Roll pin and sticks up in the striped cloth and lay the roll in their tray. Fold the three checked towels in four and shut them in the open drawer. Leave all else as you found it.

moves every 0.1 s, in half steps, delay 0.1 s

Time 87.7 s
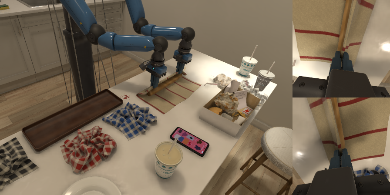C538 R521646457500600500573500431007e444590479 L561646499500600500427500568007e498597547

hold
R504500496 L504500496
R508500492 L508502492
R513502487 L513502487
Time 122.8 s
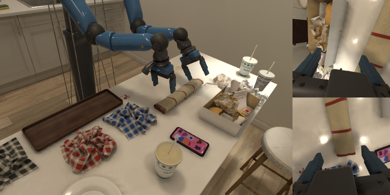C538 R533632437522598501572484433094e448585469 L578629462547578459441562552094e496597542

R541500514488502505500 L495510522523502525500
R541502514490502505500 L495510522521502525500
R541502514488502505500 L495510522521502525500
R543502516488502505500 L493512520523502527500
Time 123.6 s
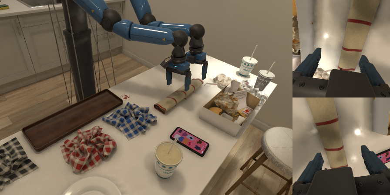C538 R550634443515598487571480433094e464570472 L576633470517597484429523566094e508587533

hold
hold
hold
R492502504 L494502504
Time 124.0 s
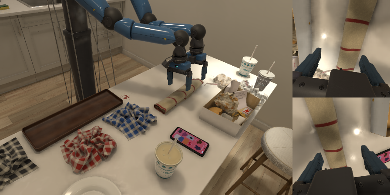C538 R550634443515598485572479433094e465568473 L576634470515598485429521567094e509586533

R489506511 L491504511
R487508513 L489504513
R487504511 L489504511
R488504509 L490504507
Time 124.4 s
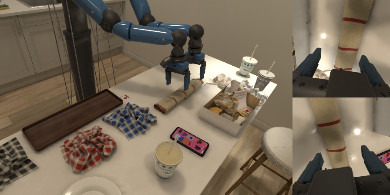C538 R548635445515598485572479433094e462573475 L574635472515598485429521567094e507588535

R496500502 L496500502
hold
hold
hold
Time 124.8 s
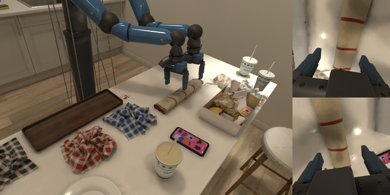C538 R547635445515598485572479433094e461574475 L573635473515598485429521567094e506589535

hold
R500502502 L498504502
R498514502e500516500 L498516502e500516500
R498532500e500534500 L500532500e500532498
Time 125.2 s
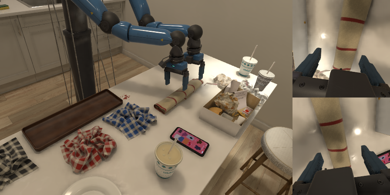C538 R548636446515598485572479433094e462575475 L573637473515598485429521567094e506590535

R500546500e500542500 L500544500e500542498
R502550498e502540500 L500548498e500542500
R500546500e502538500 L500546500e500540500
R500538500e500538500 L500540500e500538500
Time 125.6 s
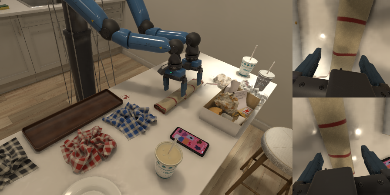C538 R548647445515598486572479433094e462583475 L573647473515598485429521567094e506599535

R498536502e500540500 L500536502e500540500
R498536500e500540500 L498534500e500540498
R500528500e500540500 L498528500e500538498
R500512500e500526500 Le502524498
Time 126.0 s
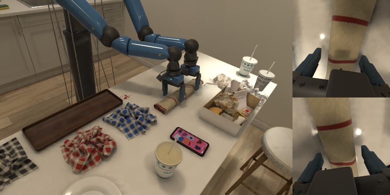C538 R548655445515598485572479433094e462592475 L573655473515598485429521567094e506608535

hold
hold
hold
hold
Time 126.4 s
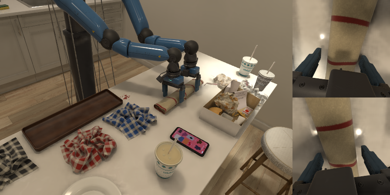C538 R547655445515598486572479433094e461593475 L573655473515598485429521567094e506609535

L500502500
R502504500 L500504500
R502508500 L500508500
R500508500 L500508502
